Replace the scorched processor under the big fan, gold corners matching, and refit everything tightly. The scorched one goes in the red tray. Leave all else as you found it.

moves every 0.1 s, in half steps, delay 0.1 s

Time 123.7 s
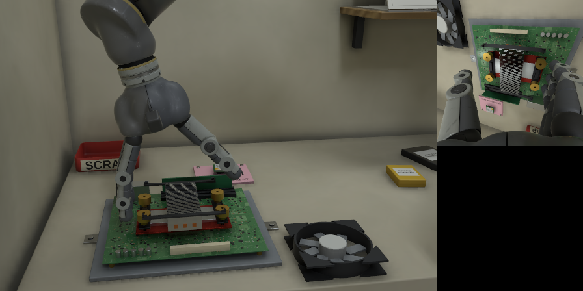C520 R482576416525597503404526487152t500407676i530589679m500589679r470588679e545459387

hold
hold
R500486500r500501500
R500472500
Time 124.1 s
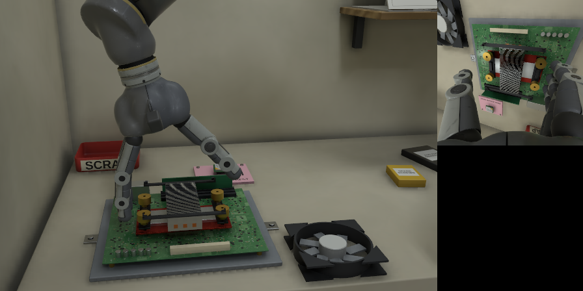C520 R482576417525597503404526487152t500407676i530590678m500590679r470590678e545459387

R500462500
R500458500
R500462500e510488490
R502474499
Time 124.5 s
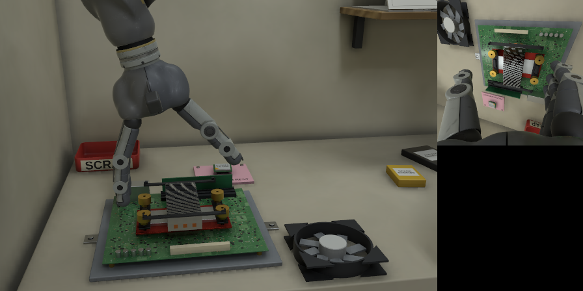C520 R482569417525597503404525487152t500407676i530590678m500590679r470591678e547456386

R499486498
hold
hold
hold
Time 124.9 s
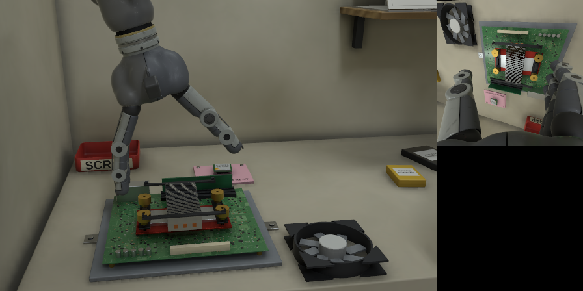C520 R482565417525597503404526487152t500407676i530590678m500590679r470591678e548455385

Ri500501500
Ri500506498r500505498
Ri500517492r500517491
Ri500522488r500517491
Ri500528481r500525484
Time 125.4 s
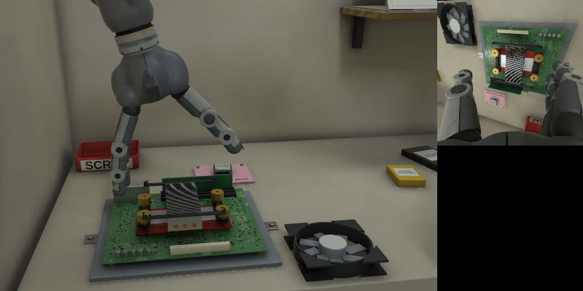C520 R482565417525597503404526487152t500407676i530596676m500590679r470596676e548455385

Ri500519486r500519487
Ri500513490r500516488
hold
hold
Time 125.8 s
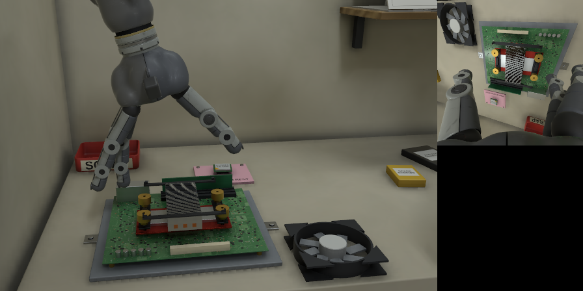C520 R482565417525597503404526487152t500407676i530623659m500590679r470621660e548455385

R504500502500514503500t500505500m500497500
R509500506501530504500t500512500m500489500
R511500509501538504500
R513502508499542506500t500509499m500490499
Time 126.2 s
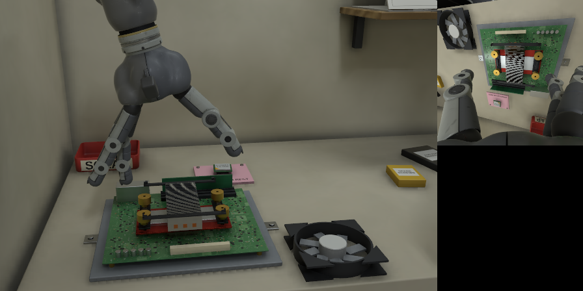C520 R483565417524597501403524498150t500412677i530625657m500586679r470624657e549454386

R512504506499544506500t500508499m500491499
R513502508501544504500t500507499m500490499
R511502509502542506500t500507500m500489500
R513504508502542506500t500507500m500488500
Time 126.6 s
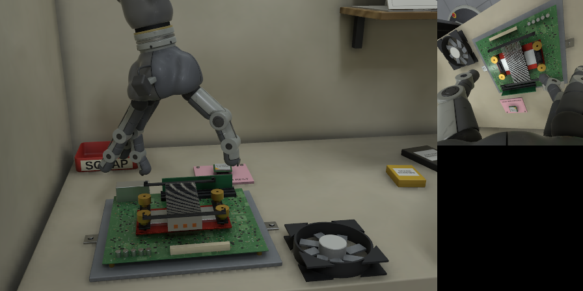C520 R485566419519598494407520530125t500423676i530625657m500572678r470624657e551452387

R513504508503544505500t500507500m500488500
R512504506503544505500t500508500m500488500
R512504506503544505500t500508500m500488500
R513502508503544505500t500508499m500488500
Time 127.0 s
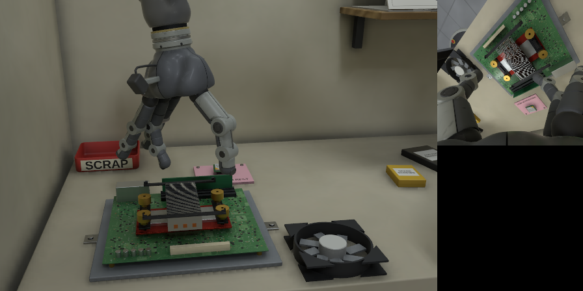C520 R488567420513599491422516560104t500431676i530625657m500558678r470624657e554449386

R513502508502542503500t500509500m500488500
R512504506504542502500t500509500m500488500
R511504505505542504500t500510500m500488500
R512502506505544504500t500510500m500488500e507492478
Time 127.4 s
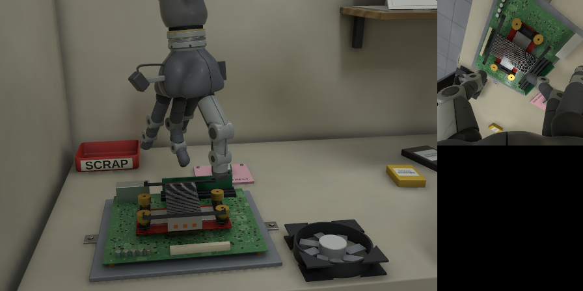C520 R490568422507599490447512584081t500440676i530625657m500544678r470624657e556446384

R515502507504544502500t500510500m500488500
R512504506506542501500t500511500m500488500
R510504507506542501500t500512500m500495500
R513504505506544501500t500512500m500495500
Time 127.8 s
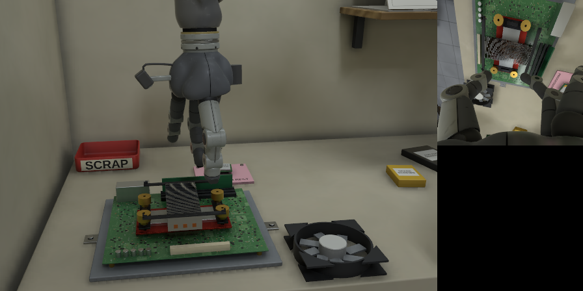C520 R493568424502600493478508597057t500450676i530625657m500530678r470625657e558445379

R512504506507544500500t500512500
R512504506507542500500t500512500
R512504506506542498500m500499500
R512504506506544498500t500508498i500498502m500487496r500497502
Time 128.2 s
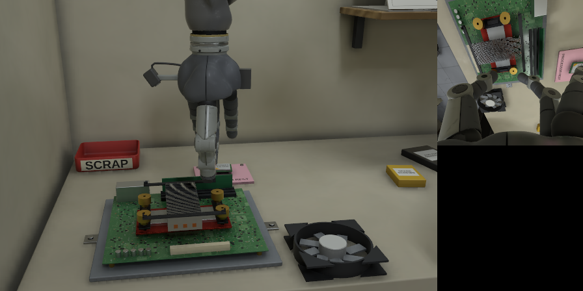C520 R496569425499600497512503599039t500464676i530625657m500526678r470625657e558445374

R509504506504542499500t500504500i500499500m500499500r500500499
R509506506504538499500t500508498i500499501m500491497r500499501
R508514504503524498500t500503501i500501499m500506502r500502498
R504520502502510499500i500504496
